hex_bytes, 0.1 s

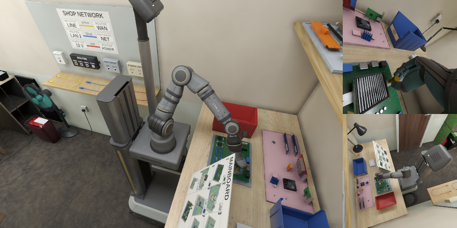R 290 768 413, 0 100 0, 28 0 -96, 12, tips 13 24 104, 20 49 106, 6 49 106. Base. Camera 839, -2 69 72, 100 3 0

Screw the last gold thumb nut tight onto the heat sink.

7F77FF7FF800800A82FFF80C8427D87FC7E57EF8017DA7E6800800800
